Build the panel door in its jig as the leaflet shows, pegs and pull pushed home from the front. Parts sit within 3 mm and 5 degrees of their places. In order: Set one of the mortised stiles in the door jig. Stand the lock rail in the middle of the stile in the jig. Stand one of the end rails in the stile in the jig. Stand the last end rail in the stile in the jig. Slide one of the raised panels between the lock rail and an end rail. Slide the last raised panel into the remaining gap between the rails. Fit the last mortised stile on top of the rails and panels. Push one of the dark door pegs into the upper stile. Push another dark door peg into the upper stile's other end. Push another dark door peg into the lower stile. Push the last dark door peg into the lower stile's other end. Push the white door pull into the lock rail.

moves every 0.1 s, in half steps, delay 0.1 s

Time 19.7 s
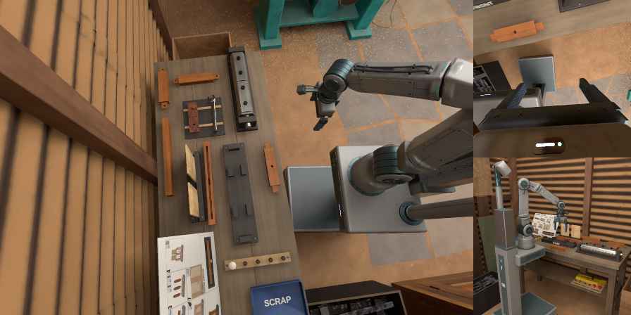C574 R573708352499600500498500600110e635605307

hold
R500496500
R500484500e500484500
R500466500e500466500
R500452500e502454500
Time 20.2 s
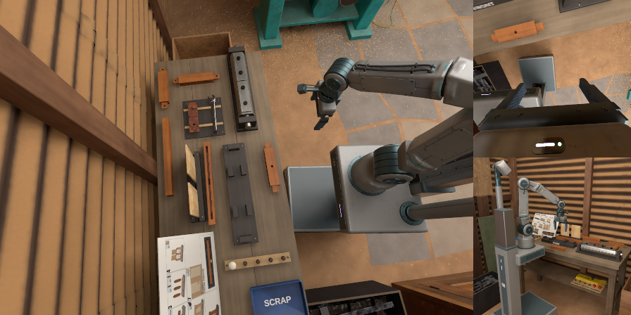C574 R573705352499600500498500600110e635604307

R500444500e506454499
R500448500e504456499
R500454500e500456500
R500458500e498456500
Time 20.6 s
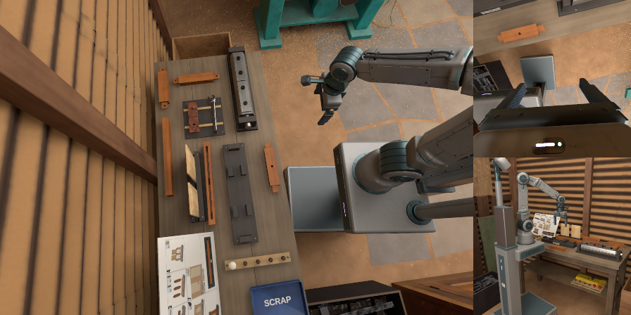C574 R573694352499600500498500600110e636593307

R500458500e498456500
R500458500e498456500
R500462500e496456501
R500470500e492458502
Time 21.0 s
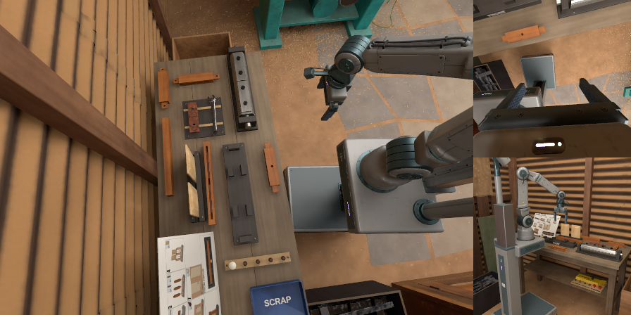C574 R573686352499600500498500600110e636586307

hold
hold
hold
hold
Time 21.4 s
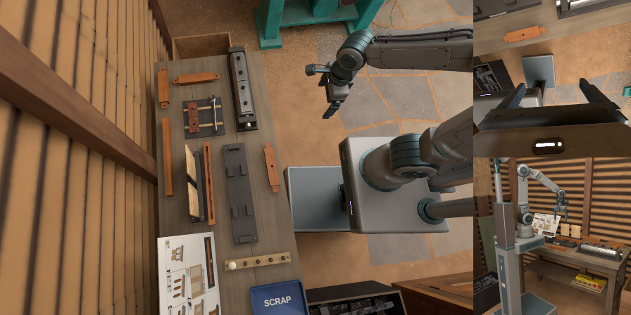C574 R573683352499600500498500600110e635580307

hold
R473518498504512499460
R446536495509524496460
R419552495511532495460
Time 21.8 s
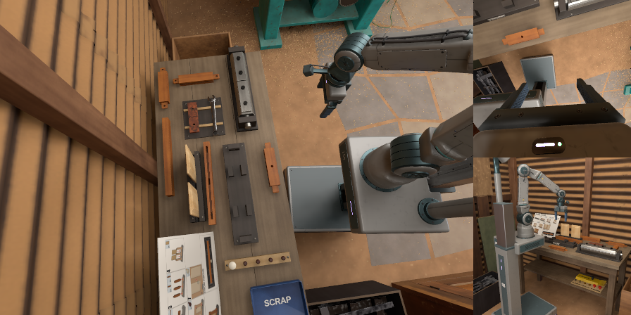C574 R570685352500600502504498600084e633580307

R411558495512536497467
R407564494508540500500
R404564492506540501500
R400564491502538502500
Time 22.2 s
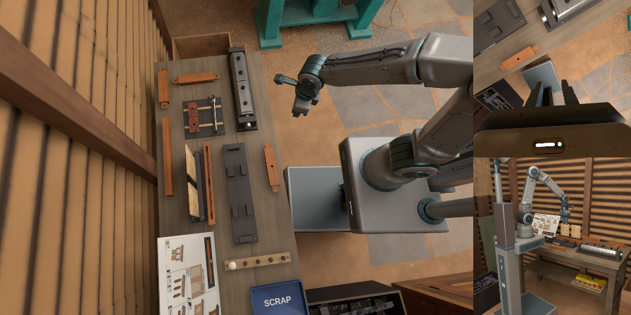C574 R551698350503600508530491595038e610583308

R402564491501538504500
R402564493499538504500
R402564493497538505500
R400564493497540505500
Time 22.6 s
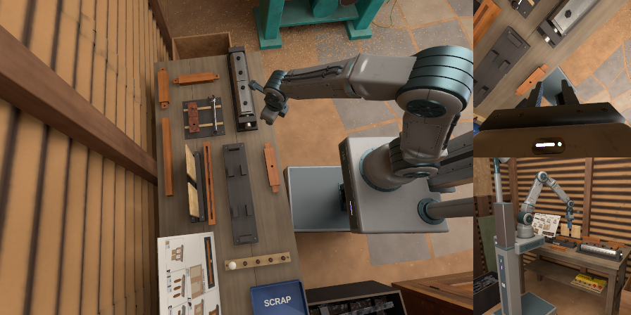C574 R528713348504600507557492582038e581596309

R400564493495540505500
R400562491495540505500
R402562493495540503500
R402564491497540503500
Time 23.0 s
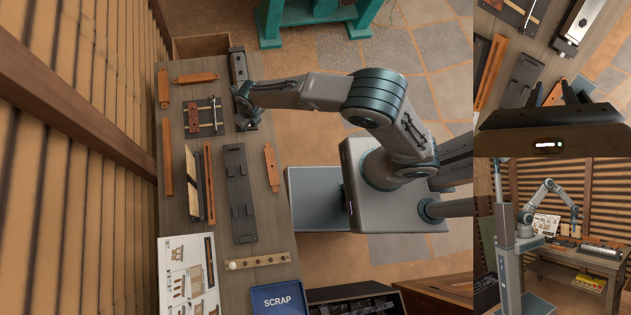C574 R510725347503600503576495565038e567607309

R401564489497540503500
R401564487498538502500
R401562487499538504500
R400564485501538504500
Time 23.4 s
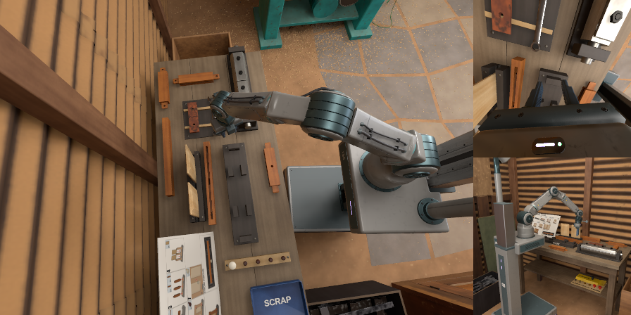C574 R490738344503600500591497541038e552625309

R405562486501538504500
R415556488501534504500
R430544491501528504500
R454528494501518504500
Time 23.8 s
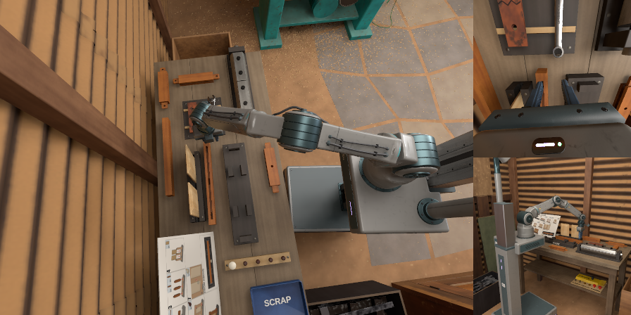C574 R470752340501600500599499515038e540651309

R473514498501510504500
R488504501
hold
hold
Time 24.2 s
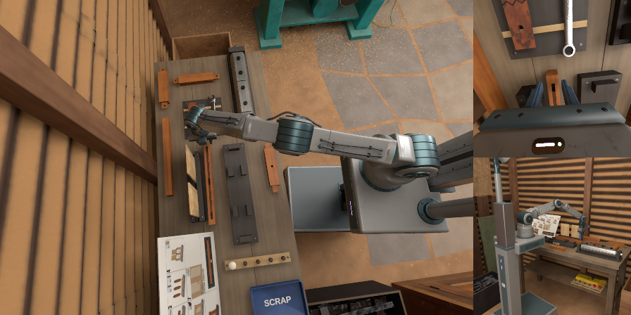C574 R467754340500600500599500510038e539655310

hold
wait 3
R503518493502498498500
R503536487
R504552489
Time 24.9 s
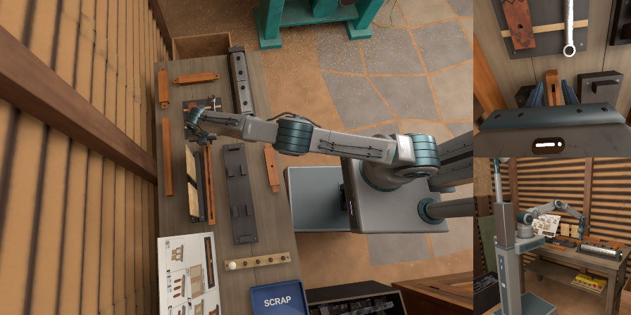C574 R467756339500600500599499511038e539656310

R501552496
R502548500
R498536500
R500518500
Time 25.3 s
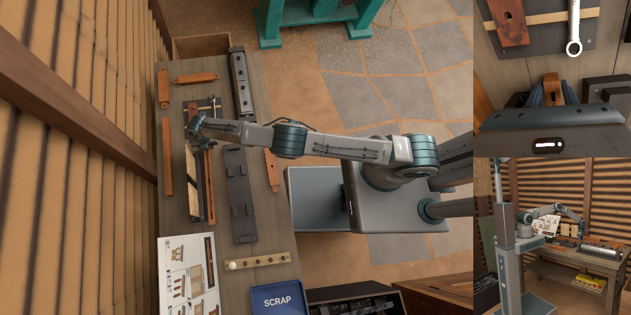C574 R467767338501600501599499511038e538664310

hold
R500500500
R500500500500500500462
hold
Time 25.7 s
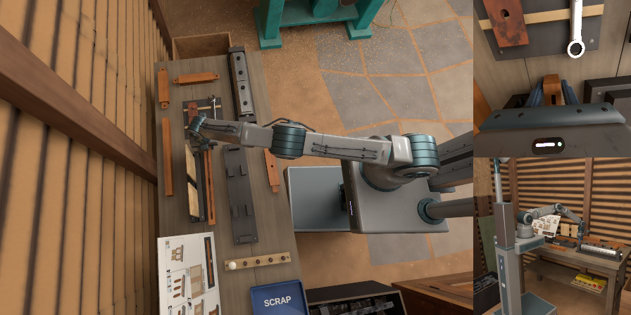C574 R467767338501600501599499511038e538665310

hold
hold
R502500500
R512500499
R523500501
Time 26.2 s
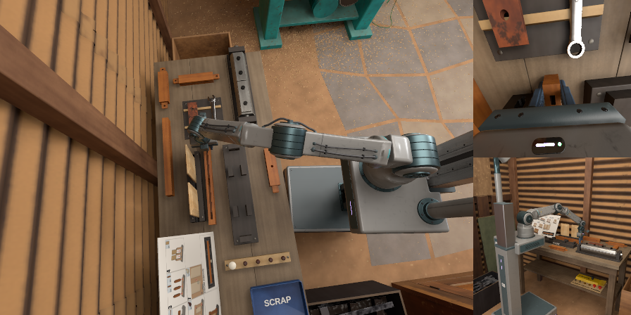C574 R467767338500600500599499511028e538665310

R529500502
R529500502500498500510
R519500502
R508498500
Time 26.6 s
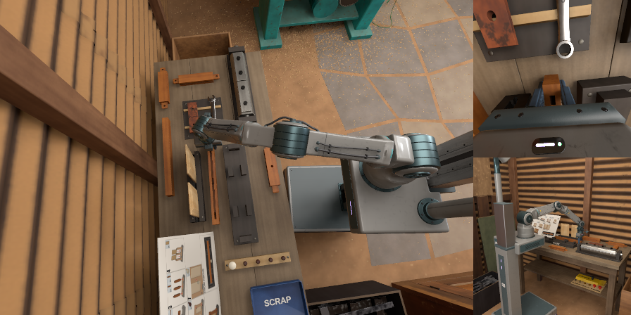C574 R472768339500600501599500510029e539659308

hold
R500496500
R500474500
R500448498498500498512e508466490
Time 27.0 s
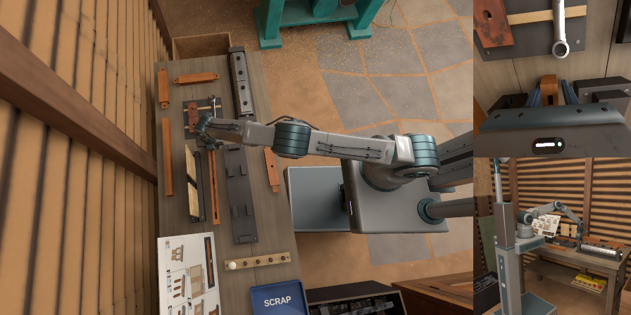C574 R473767339500600501599500511038e539658308

R502434483490500500500
R506440464480500500500
R511454436473500498500
R513468409469500499500
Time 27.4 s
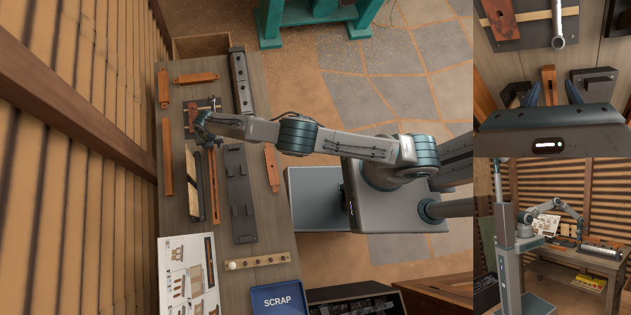C574 R474756335500600494599501511050e541649308

R515480392471500498500
R515484392473500498500
R513490393475500497500
R510494394477500497500
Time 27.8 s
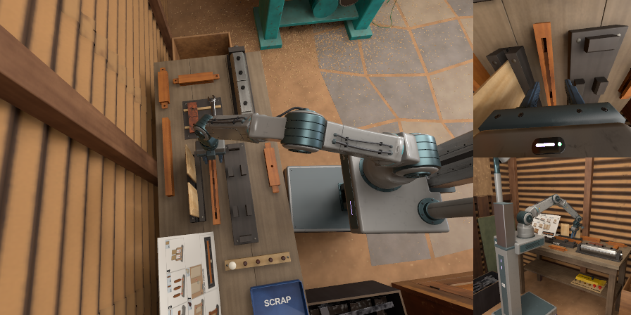C574 R477750312502596472599501511050e543641306

R509500392479498498500
R506504396483498498500
R505504409489500496500
R504506425
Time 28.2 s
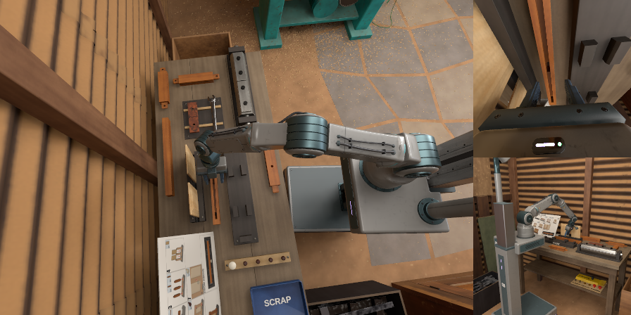C574 R479751293503592460599501512050e543641303

R502504452
R503502475
R500502492
hold
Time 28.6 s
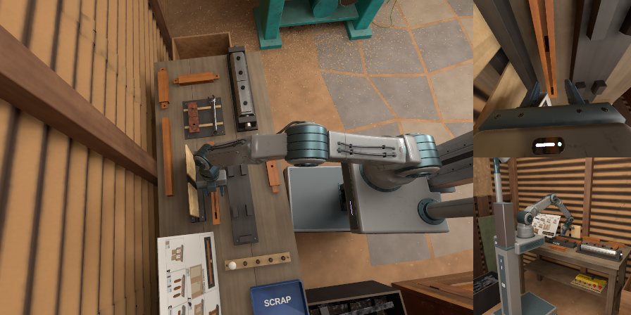C574 R480751282505591459599500511050e543641298

R500500500
hold
hold
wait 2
R496502536500500498500
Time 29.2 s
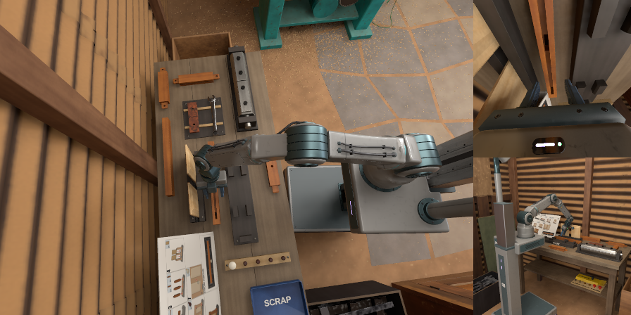C574 R480752282505591458599500511050e543641298

R489506570
R487520589500502498500
R490534576
R493550544
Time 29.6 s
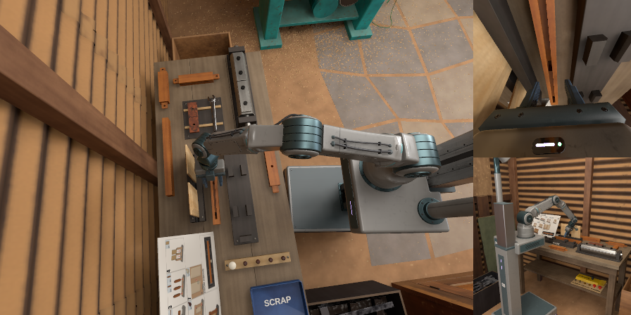C574 R477754295505591458599499511050e542645304

R498558517
R500552500
R500538498e495528495
R500520500e497516495
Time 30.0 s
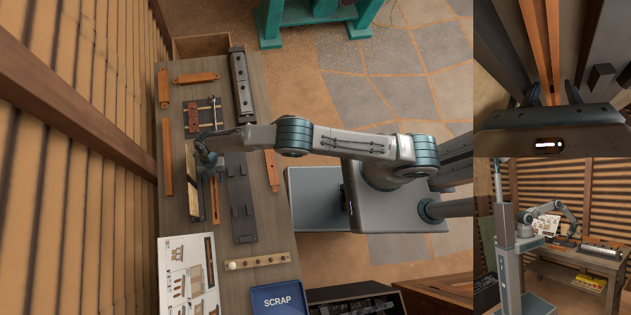C574 R477765299506591458599499511050e540654308

R500508500
hold
R500500500500502500460
R500500500500502500460
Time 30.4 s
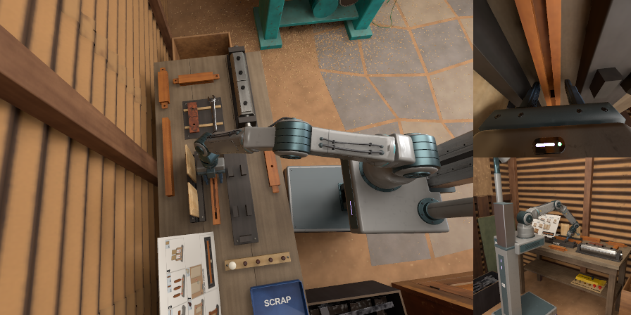C574 R477767299505591458599499511050e539656308

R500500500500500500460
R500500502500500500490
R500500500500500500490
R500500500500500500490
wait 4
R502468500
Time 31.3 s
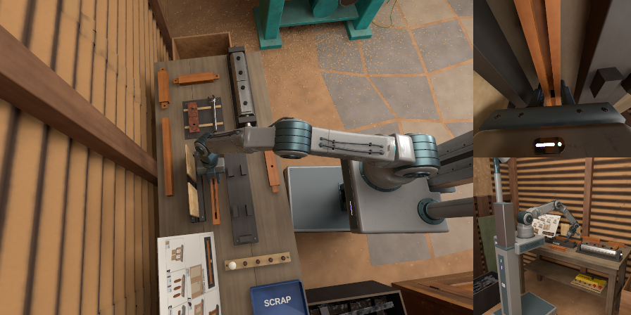C574 R477767299505591458600499510028e539656308

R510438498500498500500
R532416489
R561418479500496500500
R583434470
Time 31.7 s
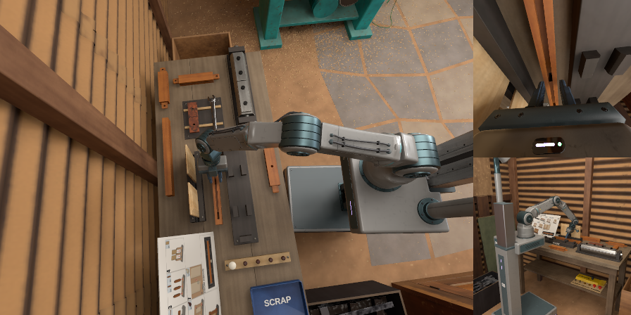C574 R483752297505591458599500511029e544640306

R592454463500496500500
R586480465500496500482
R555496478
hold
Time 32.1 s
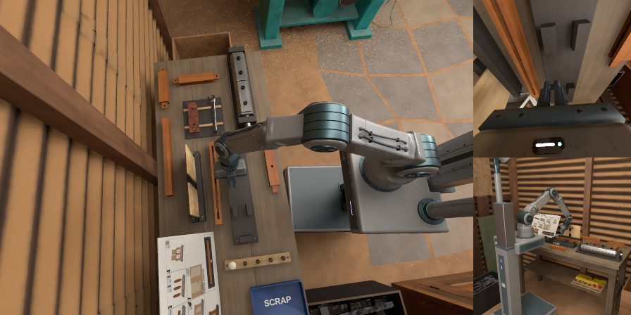C574 R499746291505591459599500513000e550627303

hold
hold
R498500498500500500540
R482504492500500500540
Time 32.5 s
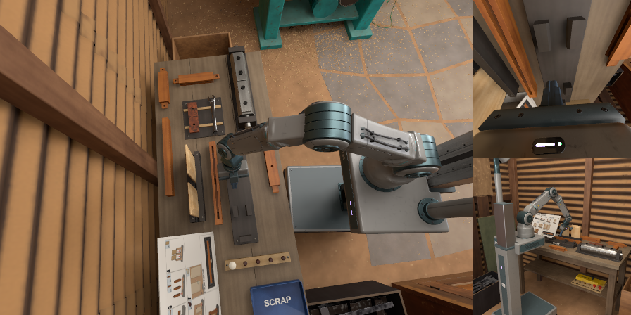C574 R499747290506591459599500513000e551626303

R463510481500502500540
R445516473500502500512
R434518469500502500500
R438518470500502500500
